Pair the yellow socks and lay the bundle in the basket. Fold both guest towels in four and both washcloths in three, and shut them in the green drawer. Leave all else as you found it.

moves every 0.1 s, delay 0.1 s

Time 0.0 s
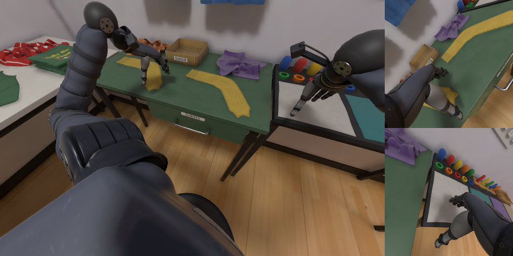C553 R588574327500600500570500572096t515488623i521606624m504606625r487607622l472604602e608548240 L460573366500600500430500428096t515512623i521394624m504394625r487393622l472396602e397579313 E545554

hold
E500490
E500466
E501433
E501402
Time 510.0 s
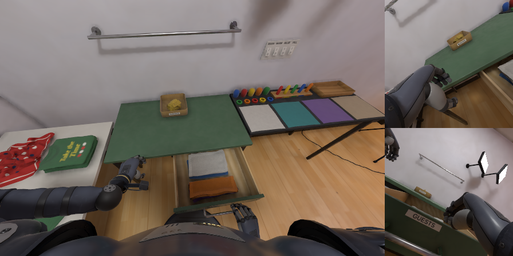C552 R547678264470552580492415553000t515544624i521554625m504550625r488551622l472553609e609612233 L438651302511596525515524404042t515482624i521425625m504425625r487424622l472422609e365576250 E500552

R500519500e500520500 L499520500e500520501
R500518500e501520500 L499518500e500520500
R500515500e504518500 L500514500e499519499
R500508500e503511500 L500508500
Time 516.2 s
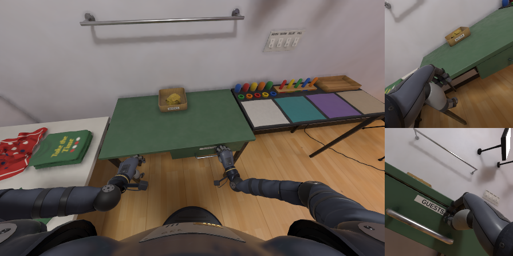C552 R534676342470552580492415552000t515542624i521552625m504548624r488550621l472553609e596613266 L438649302511596526515525404042t515482624i521425625m504425625r487424622l472422609e365575250 E500552

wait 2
R500499498
R502497489m500502501
R504497482
R504497478
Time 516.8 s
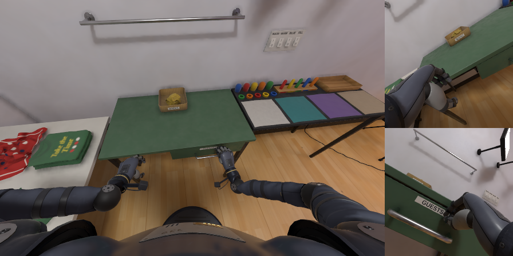C552 R535675338471552580492415552000t515543624i522554625m504550625r488551622l472553609e598613264 L438649302511596526515524404042t515482624i521425625m504425625r487424622l472422609e365575249 E500552

R504497478m500499500
R504497481
R502499489
hold
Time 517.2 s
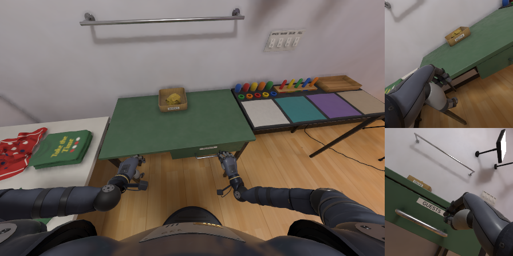C552 R537674330470552580492415552000t515543624i522554625m504550625r488551622l472553609e602611260 L438649302511596526515524404042t515482624i521425625m504425625r487424622l472422609e365575249 E500552

Rt500504499i499498499
hold
R500499499t500503499m500500499 Lt500504500i500496500m500495500r500495500l500496500
R503496493498500500500t500491502i500509502m500510502r499511502l498510502 L501500499t500513500i500487500m500487500r500487500l500487500
R506493487495500499500t500468503i501528503m499529503r499529503l497527502 L501501497t500520500i500480500m500480500r500483500l500482497
R511488480491500499500t500456501i500541501m500546500r499540501l500540497e525480493 L501502494501500501500t500519500m500481500r500481500l500485495
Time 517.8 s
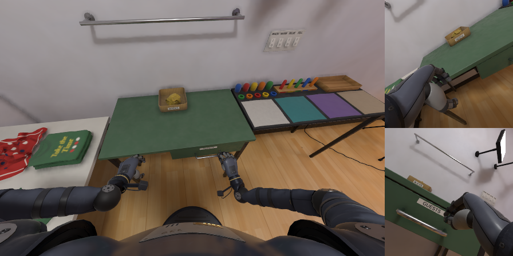C552 R537674328470553579492416553000t515542624i521556625m504552625r487553622l472555610e604611259 L438649302511596526515524404052t515486624i521420625m504419625r487419622l472416610e365575249 E500552

R515483474489500498500t500461498i500531499m500536498r501537498l501529496 L500502493502500501500i500489500
R517480473488500498500i500519497l502516496 L500502492502500501500
R518481475487501498500m500507499l502507497 L500502492502501501500l500496498
R519482479486503498500i500504499l501506497 L500502493503502501500
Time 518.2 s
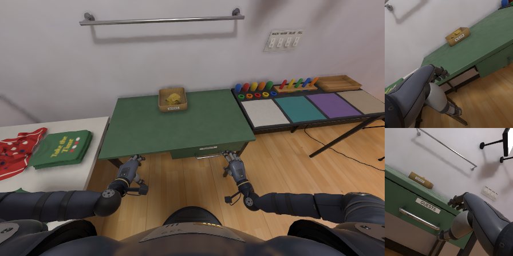C552 R543667318472566570490426566083t515497625i521595626m504596626r487597623l471593608e616600254 L438650299510595528515527405089t515505624i521401626m504401625r487400622l473404607e365577249 E500552

R519482482485504497500 L499503493504503500500
R520482484485504497500 L500504492503503500500
R520483486487504497500 L500503493503503500500
R516487491490503498500 L500502494502503500500
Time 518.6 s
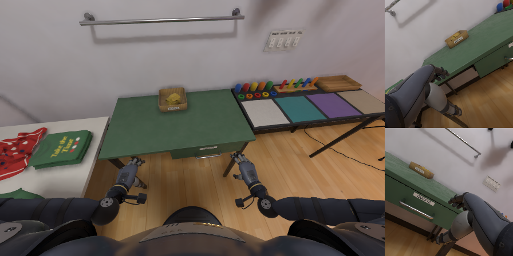C552 R552660308479581554491443582090t515494624i521599625m504599626r488600622l473596607e627586248 L438651296510594532511531406090t515505624i521401626m504401625r487400622l473403606e365577247 E500552

R511491495493502499500 L499502496502502501500
R505496498
R502499499499500500500
R500500500
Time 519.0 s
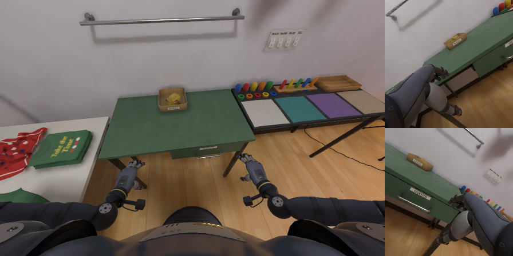C552 R558656305482587546493453588090t515494624i521599625m504599626r488600622l473596607e631578245 L438652294510593535508534406090t515505624i521401626m504401625r487400622l473403606e364577246 E500552

hold
hold
hold
hold
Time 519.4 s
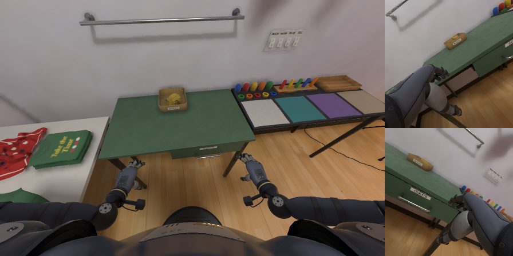C552 R558656305482587545493453588090t515494624i521599625m504599626r488600622l473596607e631578245 L438652294510593535508534406090t515505624i521401626m504401625r487400622l473403606e364577246 E500552

hold
hold
hold
hold
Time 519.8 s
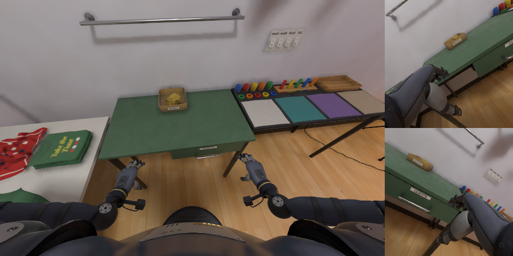C552 R558656305482587545493453588090t515494624i521599625m504599626r488600622l473596607e631578245 L438652294510593535508534406090t515505624i521401626m504401625r487400622l473403606e364577245 E500552

done
